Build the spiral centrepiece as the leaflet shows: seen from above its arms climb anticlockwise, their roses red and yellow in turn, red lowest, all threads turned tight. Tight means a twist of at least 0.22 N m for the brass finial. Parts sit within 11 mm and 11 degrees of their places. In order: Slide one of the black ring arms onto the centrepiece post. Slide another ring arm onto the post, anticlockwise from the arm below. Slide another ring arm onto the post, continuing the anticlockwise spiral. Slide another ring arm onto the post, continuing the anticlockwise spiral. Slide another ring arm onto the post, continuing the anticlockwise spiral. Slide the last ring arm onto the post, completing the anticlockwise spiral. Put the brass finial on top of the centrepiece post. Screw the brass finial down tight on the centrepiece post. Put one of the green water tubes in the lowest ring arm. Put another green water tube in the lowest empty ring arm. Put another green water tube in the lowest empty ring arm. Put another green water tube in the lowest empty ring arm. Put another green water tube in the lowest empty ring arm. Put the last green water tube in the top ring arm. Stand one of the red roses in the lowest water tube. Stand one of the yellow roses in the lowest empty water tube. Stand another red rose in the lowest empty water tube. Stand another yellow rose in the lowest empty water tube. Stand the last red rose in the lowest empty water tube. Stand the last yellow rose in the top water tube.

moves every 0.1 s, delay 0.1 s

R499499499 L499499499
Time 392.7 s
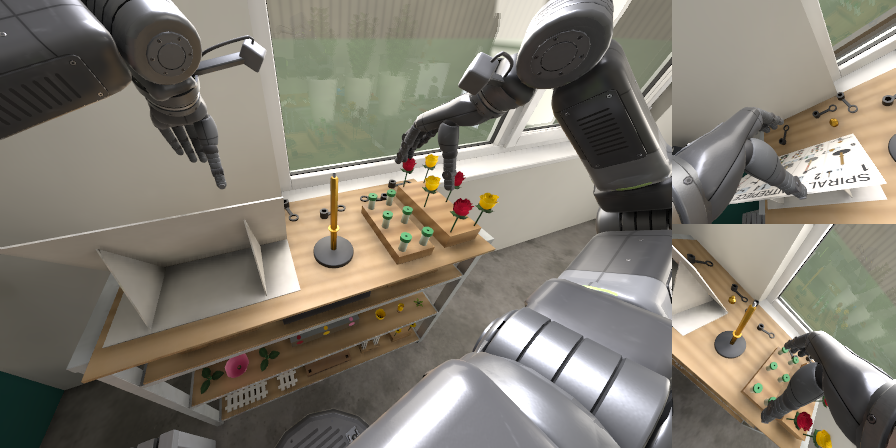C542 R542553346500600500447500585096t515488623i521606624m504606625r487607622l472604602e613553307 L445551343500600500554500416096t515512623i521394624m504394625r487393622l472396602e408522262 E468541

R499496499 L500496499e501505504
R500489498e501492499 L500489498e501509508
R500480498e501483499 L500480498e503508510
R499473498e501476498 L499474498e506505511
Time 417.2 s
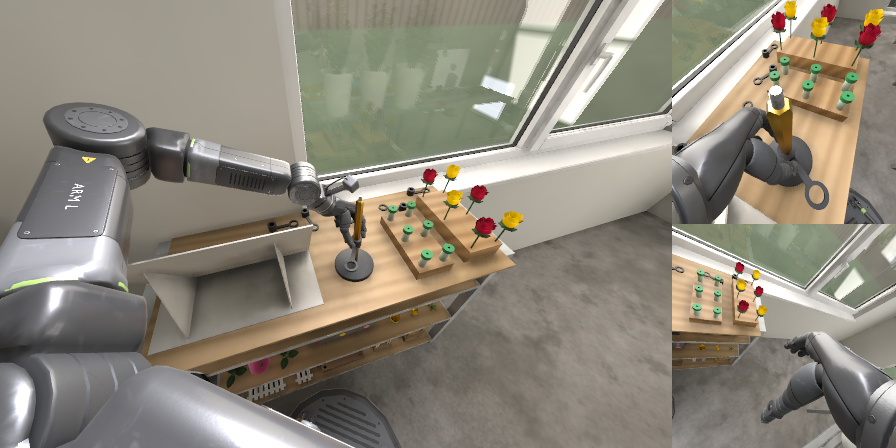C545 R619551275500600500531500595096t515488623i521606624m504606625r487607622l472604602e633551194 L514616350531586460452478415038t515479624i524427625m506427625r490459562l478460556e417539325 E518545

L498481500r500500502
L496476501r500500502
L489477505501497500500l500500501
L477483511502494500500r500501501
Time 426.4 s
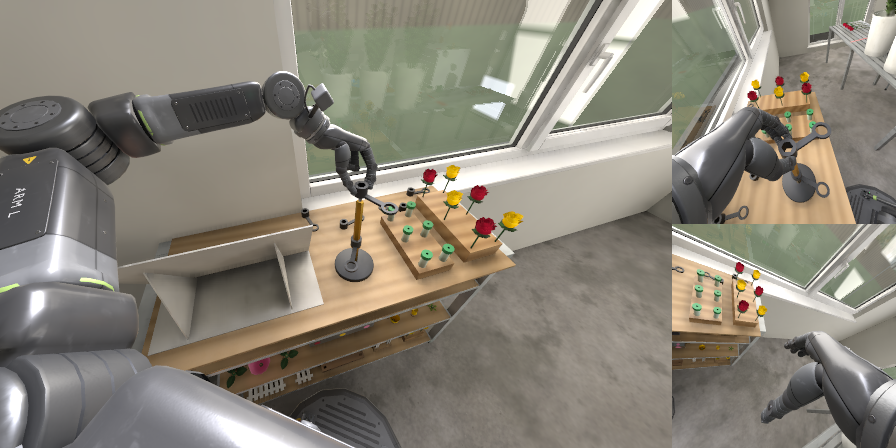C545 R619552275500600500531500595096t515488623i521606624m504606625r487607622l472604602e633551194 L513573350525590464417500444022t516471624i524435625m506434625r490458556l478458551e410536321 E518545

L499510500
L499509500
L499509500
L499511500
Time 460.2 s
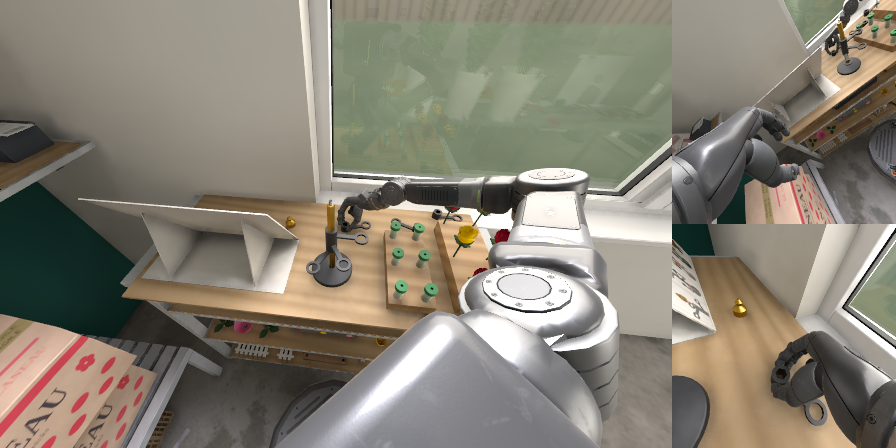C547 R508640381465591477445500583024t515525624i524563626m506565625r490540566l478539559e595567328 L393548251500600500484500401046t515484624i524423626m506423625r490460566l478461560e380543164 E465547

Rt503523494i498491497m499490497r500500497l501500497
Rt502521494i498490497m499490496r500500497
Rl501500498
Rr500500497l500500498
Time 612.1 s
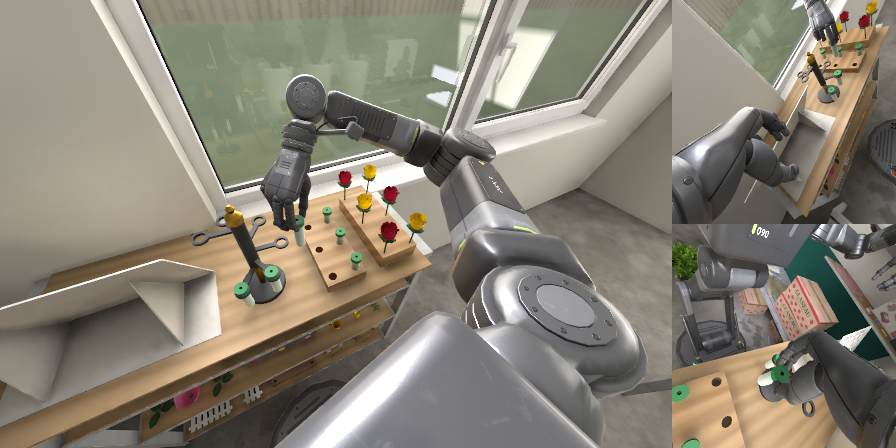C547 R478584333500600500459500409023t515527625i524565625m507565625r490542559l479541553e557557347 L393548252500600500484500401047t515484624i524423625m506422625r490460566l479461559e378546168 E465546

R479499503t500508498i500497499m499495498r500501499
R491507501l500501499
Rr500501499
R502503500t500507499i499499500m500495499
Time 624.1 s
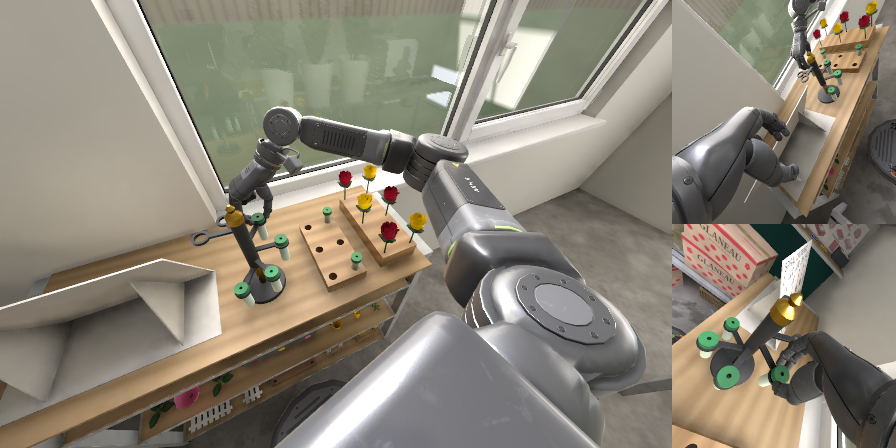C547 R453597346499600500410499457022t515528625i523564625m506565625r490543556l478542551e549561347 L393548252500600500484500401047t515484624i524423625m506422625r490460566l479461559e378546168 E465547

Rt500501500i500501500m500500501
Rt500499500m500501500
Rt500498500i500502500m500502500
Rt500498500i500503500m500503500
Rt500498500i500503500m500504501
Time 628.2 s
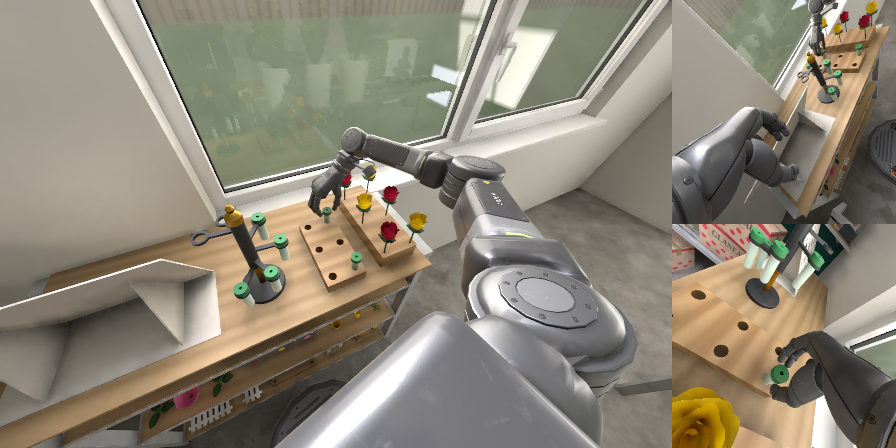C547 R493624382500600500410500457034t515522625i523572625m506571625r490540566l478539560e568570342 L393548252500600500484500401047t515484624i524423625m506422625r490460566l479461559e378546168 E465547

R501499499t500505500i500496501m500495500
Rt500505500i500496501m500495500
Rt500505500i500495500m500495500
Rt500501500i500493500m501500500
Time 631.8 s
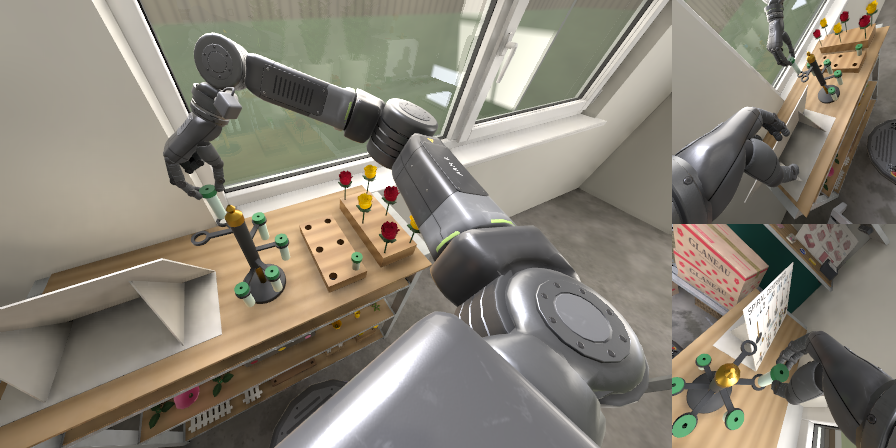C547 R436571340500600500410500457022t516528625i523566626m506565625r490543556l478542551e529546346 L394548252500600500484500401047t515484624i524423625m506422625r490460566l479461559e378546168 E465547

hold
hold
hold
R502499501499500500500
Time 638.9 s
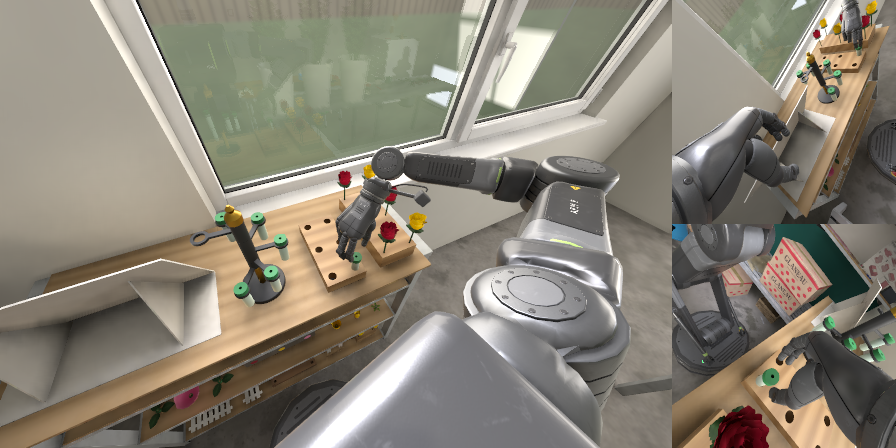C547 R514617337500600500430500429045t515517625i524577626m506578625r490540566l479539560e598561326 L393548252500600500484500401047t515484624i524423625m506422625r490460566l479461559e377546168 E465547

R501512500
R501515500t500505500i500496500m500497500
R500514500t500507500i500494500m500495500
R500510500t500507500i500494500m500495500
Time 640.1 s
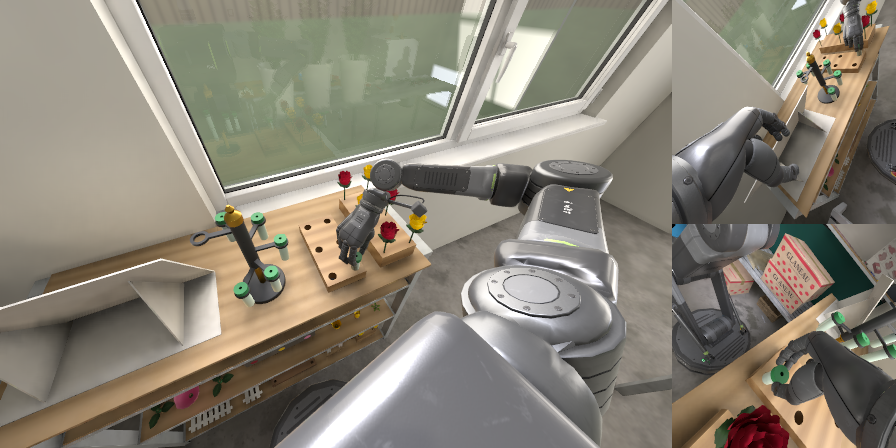C547 R514624337500600500430500429025t515526625i524566625m506566626r490540566l479539560e598562327 L393548252500600500484500401047t515484624i524423625m506422625r490460566l479461559e377546168 E465547

Rt501510498i500494499m500500499
Rt501509498m500498499r500500497l501500497
Rt501509498i499494498m500497499r500500497
R500498500r500500497l501501497
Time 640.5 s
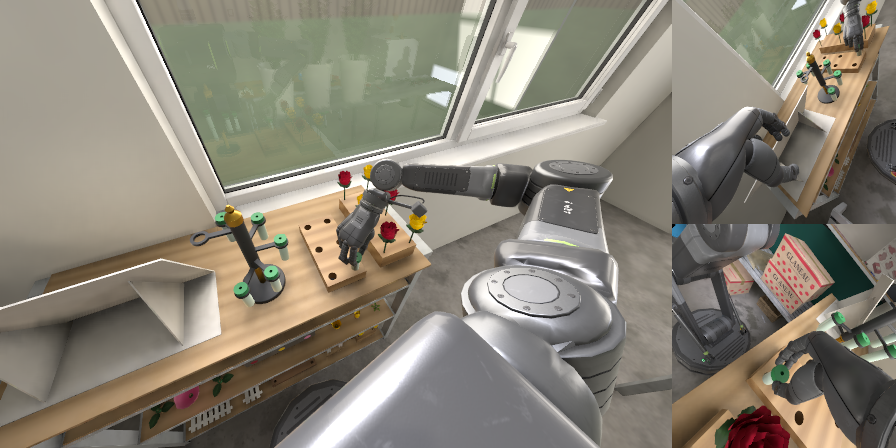C547 R514624337500600500430500429023t514528625i525565626m506567625r490540563l479539557e598562326 L393548252500600500484500401047t515484624i524423625m506422625r490460566l479461559e377546168 E465547

R500492500t501510498r500500497
R499485500
R499476500r500501498l500501498
R499470499
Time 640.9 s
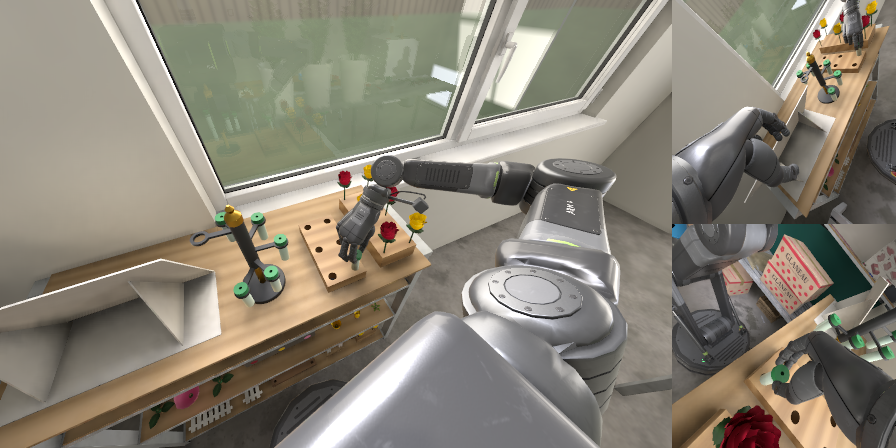C547 R514620337500600500430500429022t514528625i524565626m506567625r490540560l479540554e598562326 L393548252500600500484500401047t515484624i524423625m506422625r490460566l479461559e377546168 E465547

R494463495t502510498i499493499e499491502
R488459488500499499500r499501499l500501499
R478460480500498499500m500496498r499501499
R471463473499498500500i498493498
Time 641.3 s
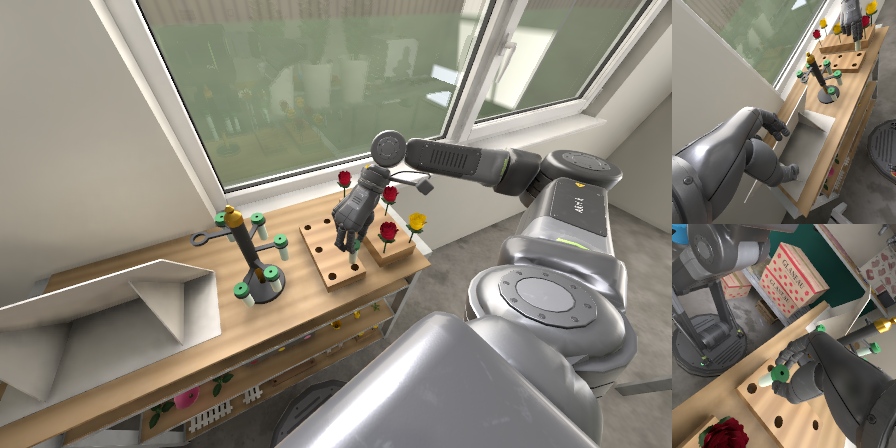C547 R511605333500600501430501428022t515529625i525565626m506567625r490541558l479541553e597559327 L393548252500600500484500401047t515484624i524423625m506422625r490460566l479461559e377546168 E465547

R466466468499498500500r500501499l500500499
R464469467500497500500t501511497
R462472467500497500500t501512497r500501498e463495524
R461473468500497500500
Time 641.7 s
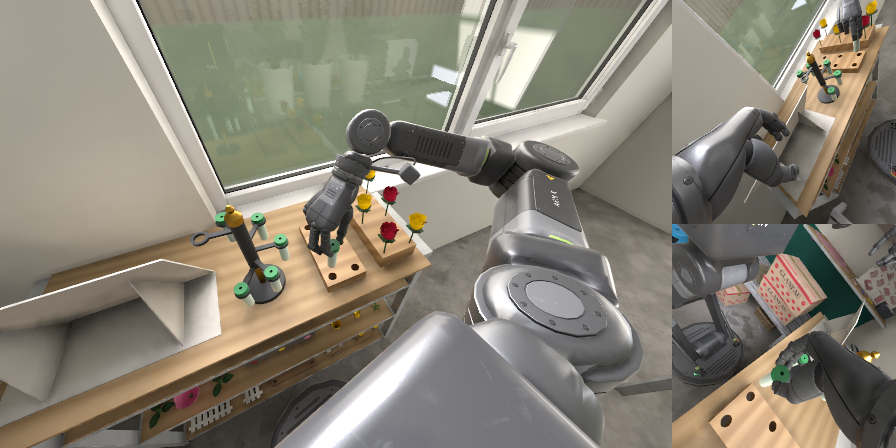C547 R497592320500600500433501426022t515528625i524565626m506566625r490542557l478541552e587559335 L393548252500600500484500401047t515484624i524423625m506422625r490460566l479461559e378546168 E465547

R458472473
R456471478499497501500l500500499
R454471486499497501500
R453470492500497501500e442483512
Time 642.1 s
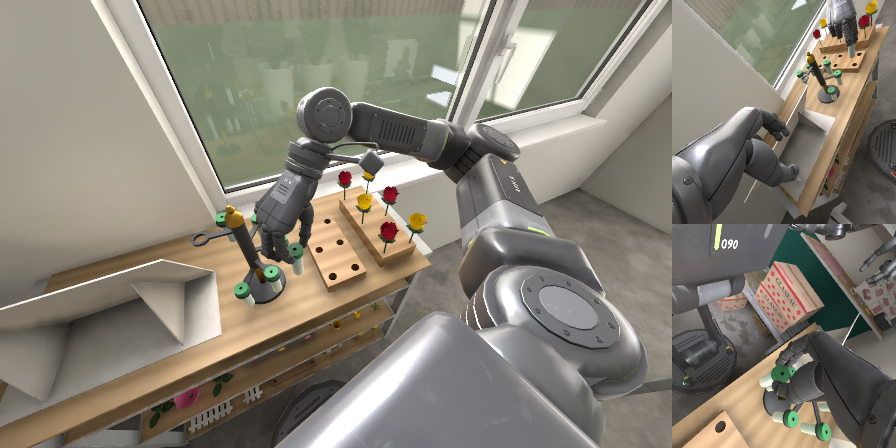C547 R480580310500600500436500423022t515528625i524565626m506567625r490543556l478541551e567556344 L393548252500600500484500401047t515484624i524423625m506422625r490460566l479461559e378546168 E465547

R452470500500497500500e444481507 Le501499499
R452471507
R453473513500498501500
R454474517500497501500
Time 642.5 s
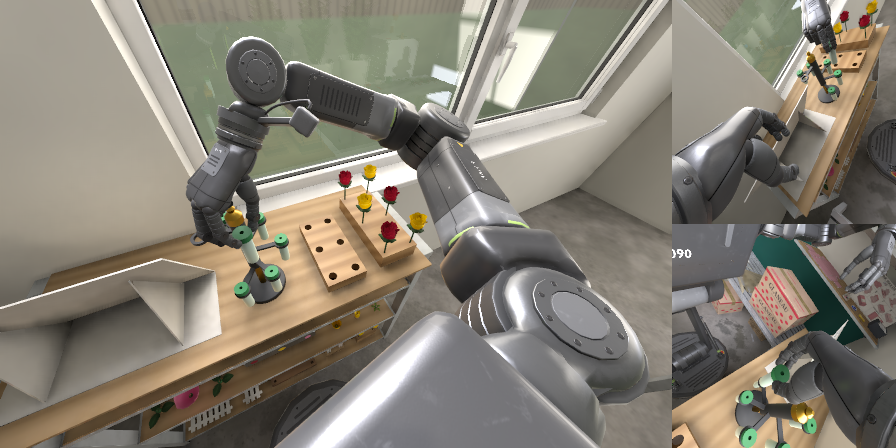C547 R460568310501600500439500421022t515529625i524565626m506567625r490543556l478541551e544549348 L393548252500600500484500401047t515484624i524423625m506422625r490460566l479461559e378546168 E465547

R453477520500497501500
R453481521500497501500
R458491519e458488488
R467502515501498500500e469493489
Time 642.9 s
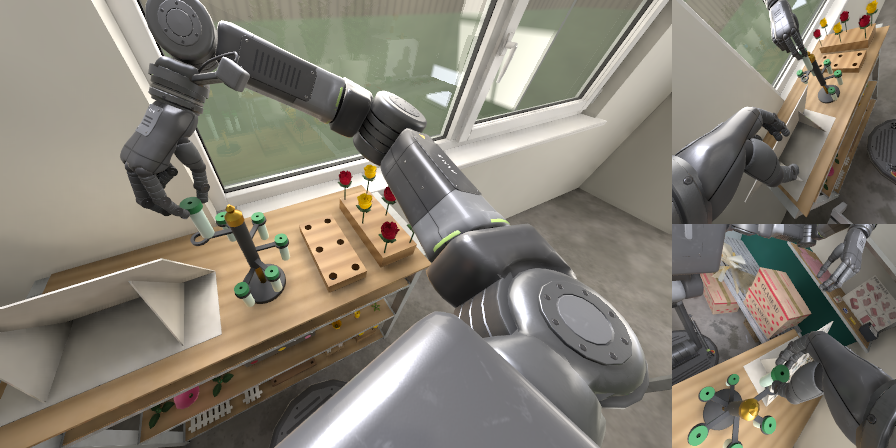C547 R440560318500600499442499418022t515529625i524565626m506567625r490543556l478541551e523543344 L393548252500600500484500401047t515484624i524423625m506422625r490460566l479461559e378546168 E465547

R481510510 Le499502502
R493513505
R501510502
hold
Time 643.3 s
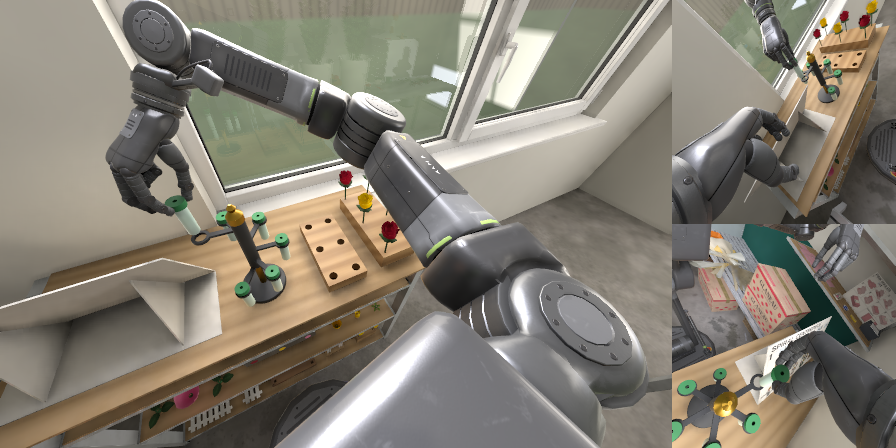C547 R432564322501600500444500417022t515529625i524565626m506567625r490543556l478541551e515543342 L394548252500600500484500401047t515484624i524423625m506422625r490460566l479461559e378546168 E465547

hold
hold
hold
hold
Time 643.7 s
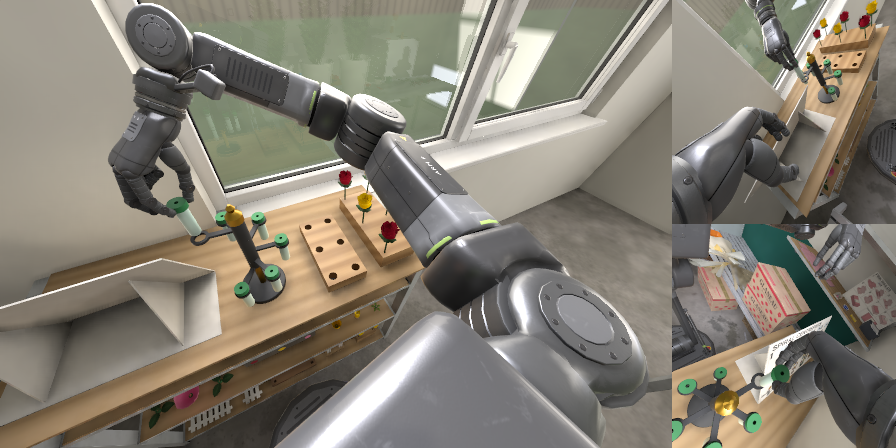C547 R432564322501600500443500418022t515529625i524565626m506567625r490543556l478541551e515543342 L394548252500600500484500401047t515484624i524423625m506422625r490460566l479461559e378546168 E465547

R503499499
hold
hold
hold
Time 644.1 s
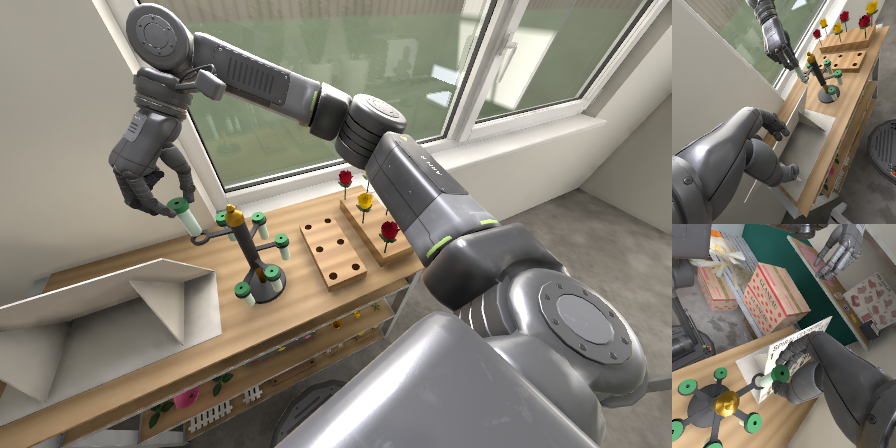C547 R433564321501600500443500418022t515529625i524565626m506567625r490543556l478541551e515543342 L394548252500600500484500401047t515484624i524423625m506422625r490460566l479461559e378546168 E465547

hold
R502499500499500499500
R502499500498500498500
R502502500497500497500
R501505499
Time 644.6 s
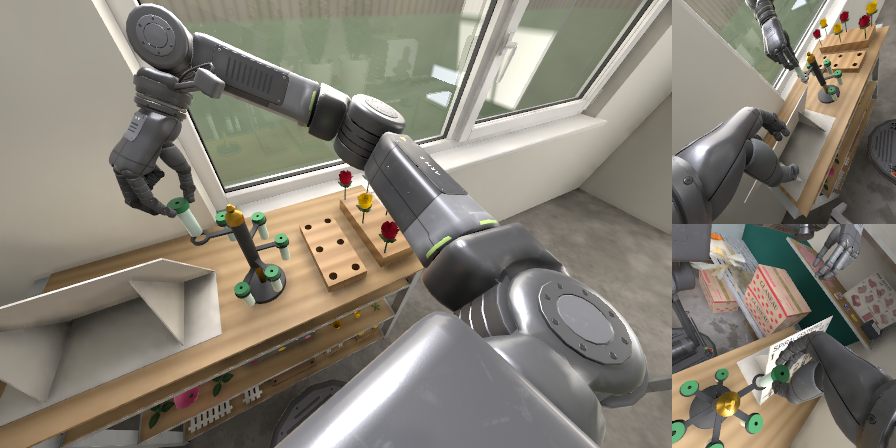C547 R433564321502600498443500418022t515529625i524565626m506567625r490543556l478541551e514544342 L394548252500600500484500401047t515484624i524423625m506422625r490460566l479461559e378546168 E465547

R501507500499500499500
R502508500
R502513500
R502517500
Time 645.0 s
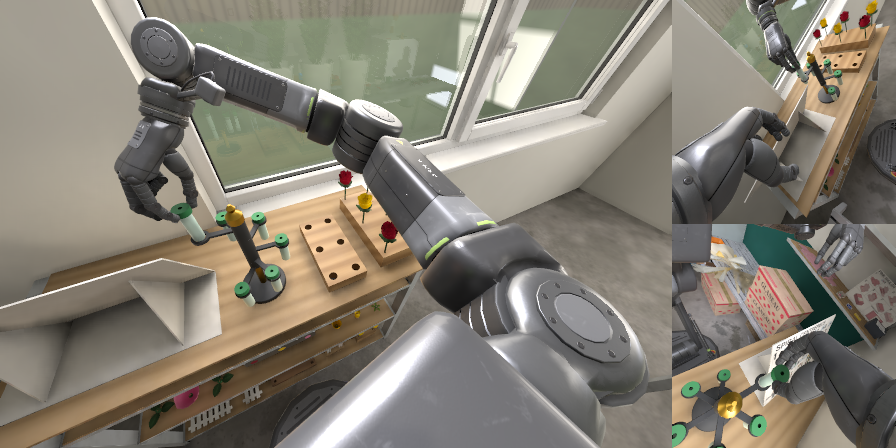C547 R433568321504600497443499418022t515529625i524565626m506567625r490543556l478541551e514545342 L394548252500600500484500401047t515484624i524423625m506422625r490460566l479461559e378546168 E465547

R502520500
R502522499e504509503
R502524499
R502524500
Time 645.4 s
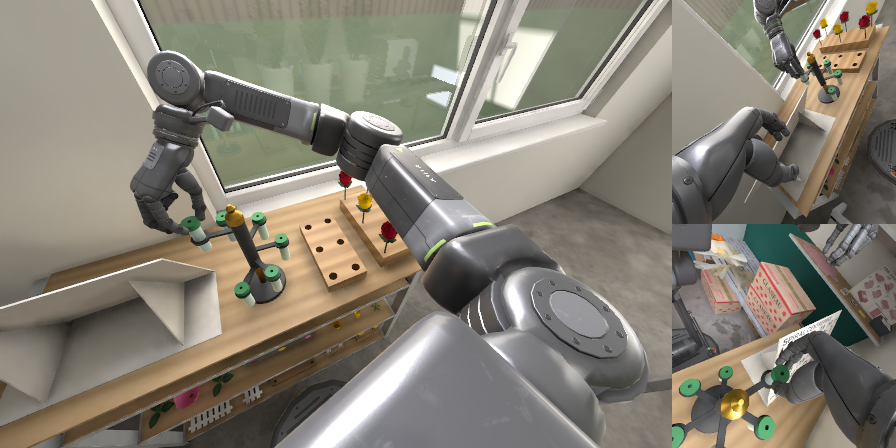C547 R433577321504600497443500418022t515529625i524565626m506567625r490543556l478541551e515550343 L394548252500600500484500401047t515484624i524423625m506422625r490460566l479461559e378546168 E465547

R502519500
R501512500
R501505500
hold
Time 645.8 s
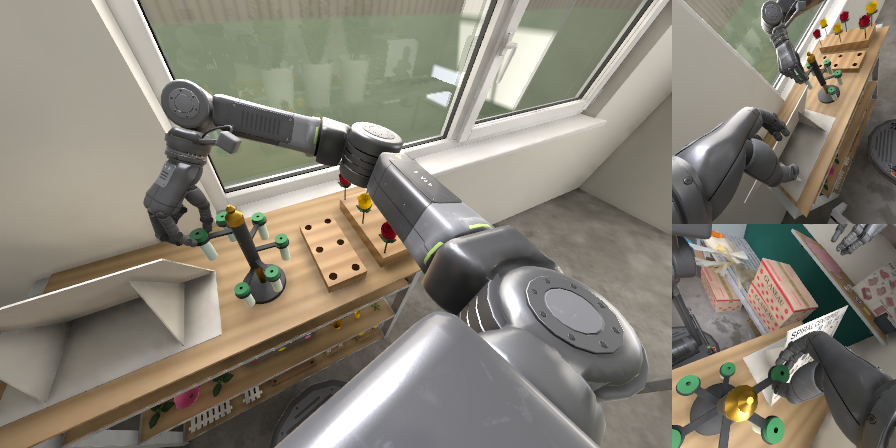C547 R433584321504600496443499418022t515528625i524565626m506566624r490543556l478541551e516554343 L394548252500600500484500401047t515484624i524423625m506422625r490460566l479461559e378546168 E465547

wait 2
Rt501509498i499494498m500498500
Rt500503499i500498499m500499500
Rt500499500i500501500m500501500
Rt500499500i500502500m500502500
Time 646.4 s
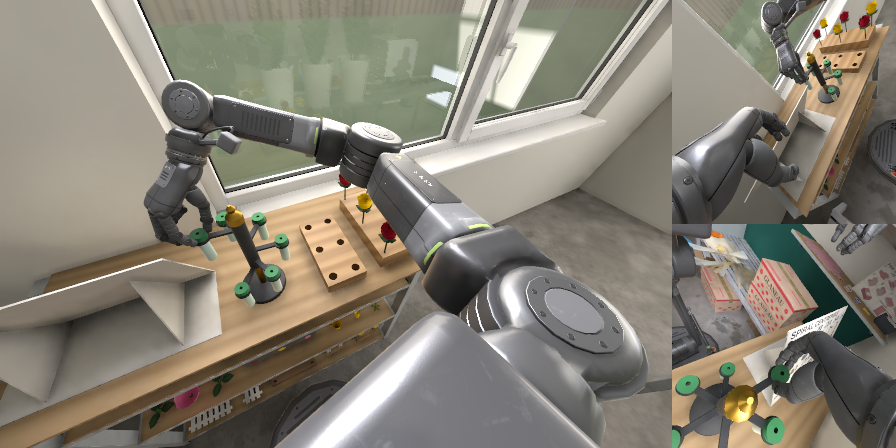C547 R433584321504600496443499418023t515528625i524565626m507566624r490543556l478541551e516554343 L394548252500600500484500401047t515484624i524423625m506422625r490460566l479461559e378546168 E465547

Rt500499500i500502500m500503500
Rt500498500i500503500m500503500
Rt500494500i499507500m500506501r500499501l500499501
Rt501490500i499509500m500508501r500497503
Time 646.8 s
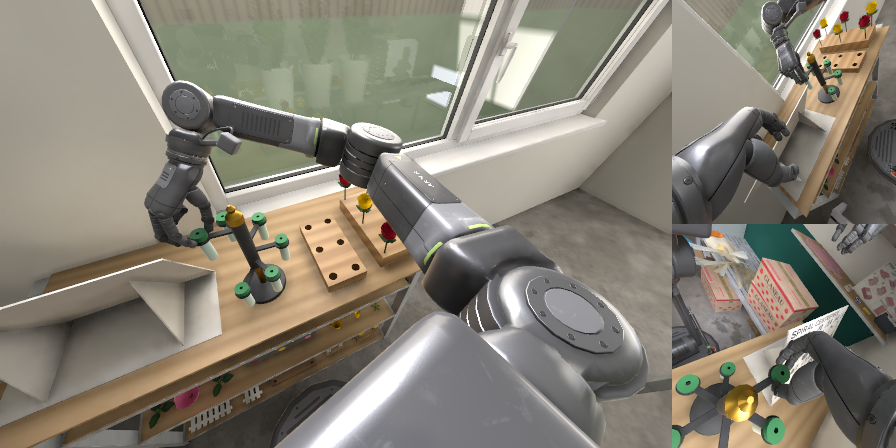C547 R433584322504600497443499418027t514526625i524567626m507569624r490543556l478541551e516555343 L394548252500600500484500401047t515484624i524423625m506422625r490460566l479461559e378546168 E465547

R502499499t501494500i499506500m500506501r500498506l500499504
Rt500497499i500502499m500501500r500499504l501499504
Rt500501499r500500503l501499506
Rr500500502
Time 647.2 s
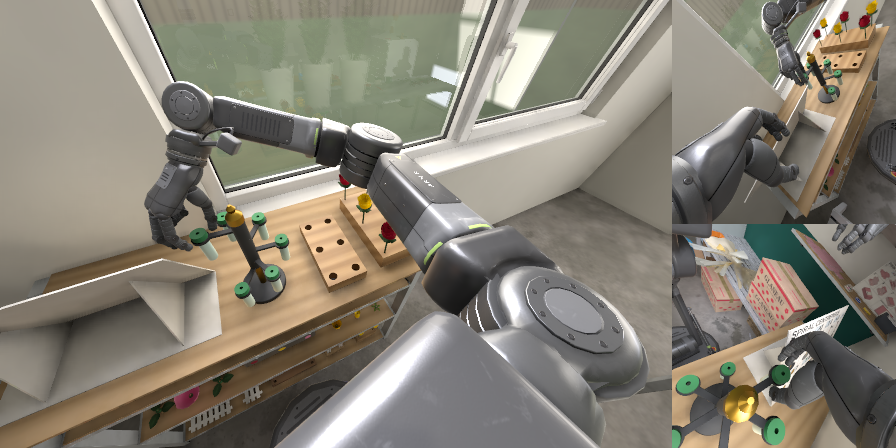C547 R433584321504600497443499418042t515518625i523575626m507576625r490540561l478540554e516555343 L394548252500600500484500401047t515484624i524423625m506422625r490460566l479461559e378546168 E465547

R502498500r500500502l501500504
R502492500r500500502
R502483500r500500502
R502469500r500500502
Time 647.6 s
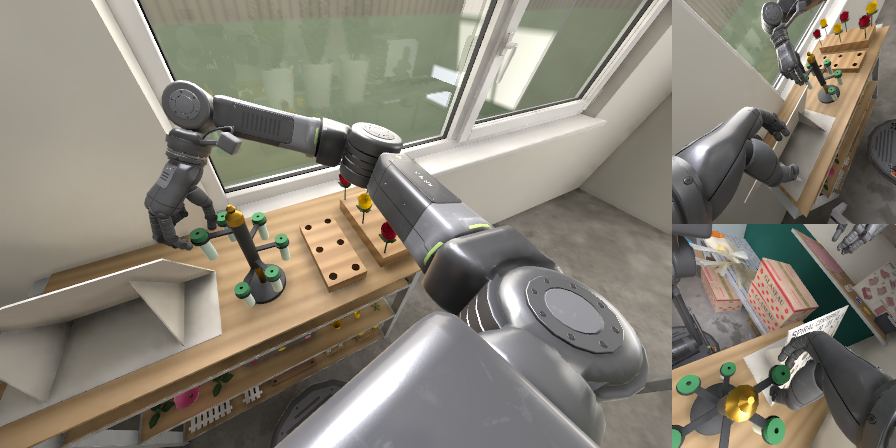C547 R433584321504600497443499418040t515519624i524575625m507574625r490540563l479539559e516554343 L394548252500600500484500401047t515484624i524423625m506422625r490460566l479461559e378546168 E465547

R505458499r500500502
R513452499e504473499
R523454499501500501500t500496500i500503500m500503500 Le500501499
R537469500502500502500t500491500i500509500m500509500
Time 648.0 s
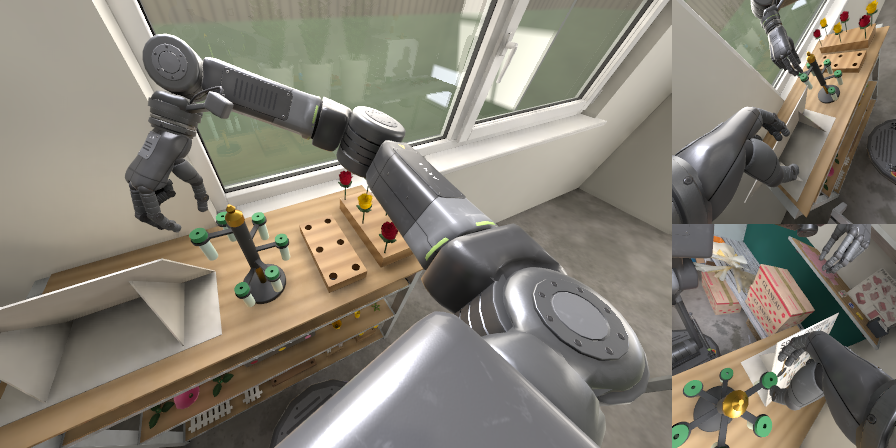C547 R435568321504600497443499418040t515520624i524575625m507574625r490540566l479539560e516546343 L394548252500600500484500401047t515484624i524423625m506422625r490460566l479461559e378546168 E465546

R548485500502500504500t500489500i500510500m500511500
R556503502502500504500
R559507503502500504500
R559509504503500503500
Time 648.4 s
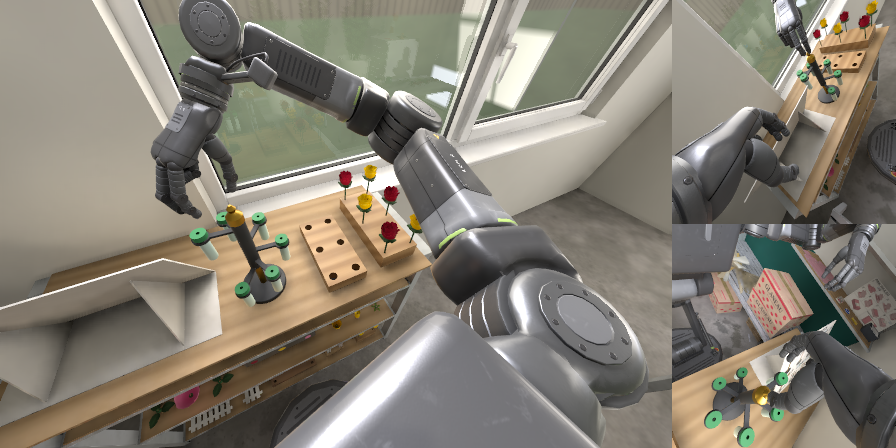C547 R452561322499600500443499418060t515510624i524584625m507585625r490540566l479539560e533544347 L394548252500600500484500401047t515484624i524423625m506422625r490460566l479461559e378546168 E465547

R558509505502500503500
R557509507502500503500
R558510509503500504500e562510488
R558510512503500504500e562508482
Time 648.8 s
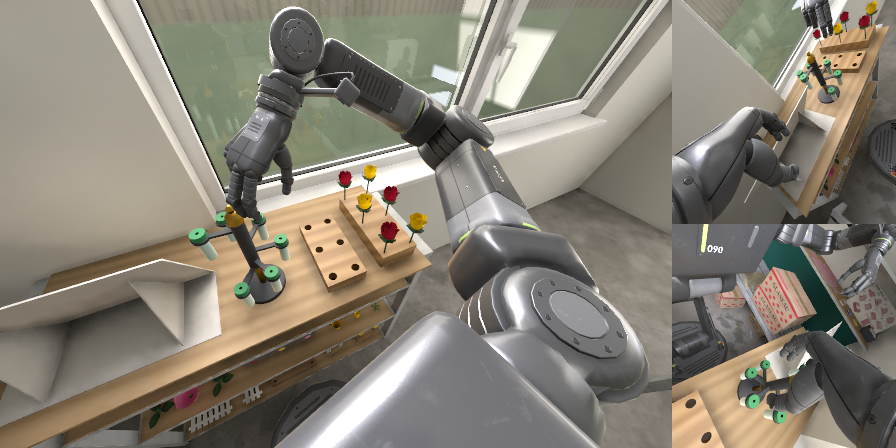C547 R475565324494600504443500418062t515508624i524585625m507586625r490540566l479539560e557550347 L393548252500600500484500401047t515484624i524423625m506422625r490460566l479461559e378546168 E465547

R557510514502500504500e559507478
R556510515502499503500e557506473
R555510517503500503500
R554509519503500503500
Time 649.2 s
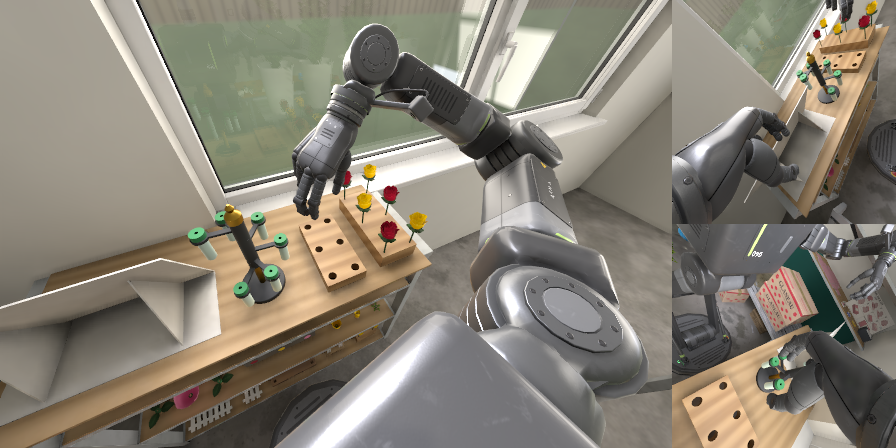C547 R498569330488599508443499418062t515508624i524585625m507586625r490540566l479539560e582553338 L393548252500600500484500401047t515484624i524423625m506422625r490460566l479461559e378546168 E465547

R553510521502500503500
R552510523502500503500
R550512523503500503500
R544523521503500503500
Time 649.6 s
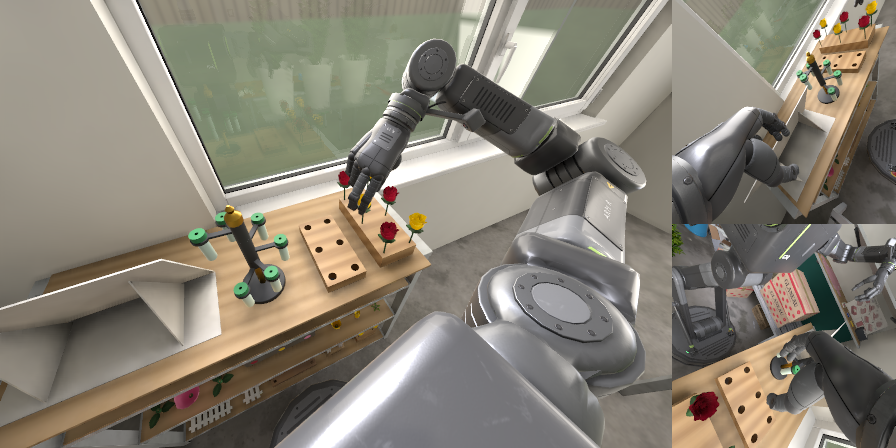C547 R519574338483598511443499418062t515508624i524585625m507586625r490540566l479539560e602553323 L393548252500600500484500401047t515484624i524423625m506422625r490460566l479461559e377546168 E465547

R535535518502500502500
R523544512501500501500
R511545507
R503536503
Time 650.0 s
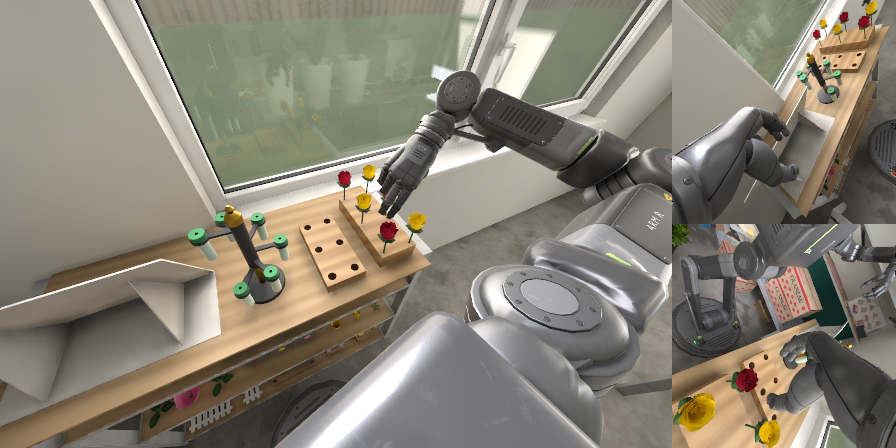C547 R534587346479597514443500418062t515508624i524585625m507586625r490540566l479539560e611551312 L393548252500600500484500401047t515484624i524423625m506422625r490460566l479461559e377546168 E465547

R500524501
R499511500
hold
hold
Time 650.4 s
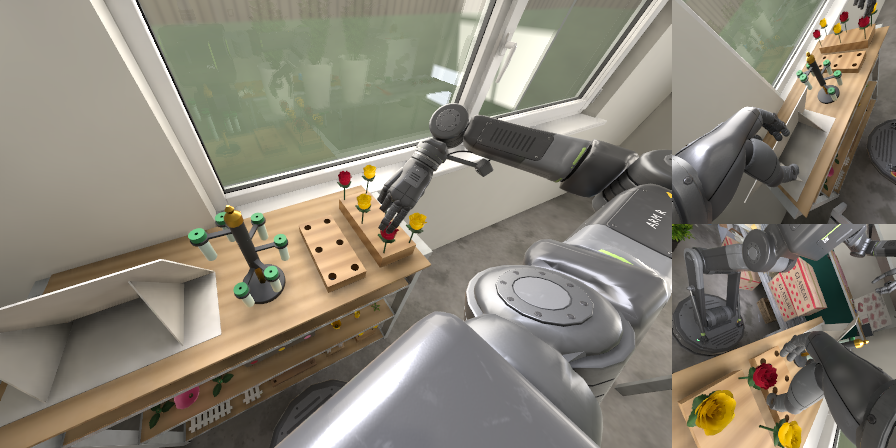C547 R535598346479597514443500418062t515508624i524585625m507586625r490540566l479539560e612550310 L393548252500600500484500401047t515484624i524423625m506422625r490460566l479461559e377546168 E465547

hold
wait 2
R498499501
R497499501
R498500501
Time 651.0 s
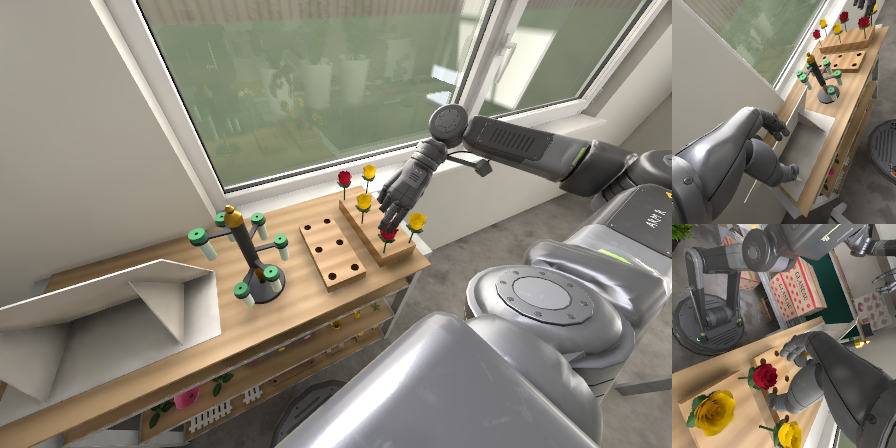C547 R535598346479597514443500418062t515508624i524585625m507586625r490540566l479539560e612550310 L393548252500600500484500401047t515484624i524423625m506422625r490460566l479461559e377546168 E465547

hold
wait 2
R500505500
R500511500
R500518501
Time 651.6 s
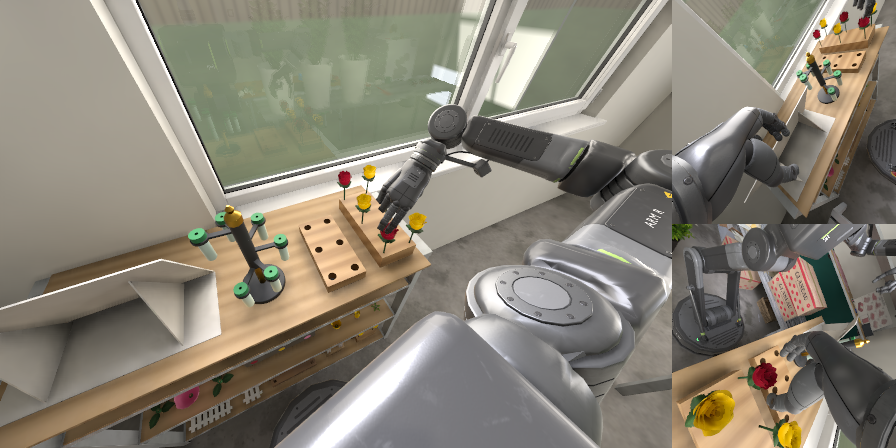C547 R535599346479597514443500418062t515508624i524585625m507586625r490540566l479539560e611550311 L393548252500600500484500401047t515484624i524423625m506422625r490460566l479461559e377546168 E465547

R501522501t500505500i500497500m500497500
R500521501t500507500i500494500m500495500
R500516500
R499508500t500505500i500495500m500495500
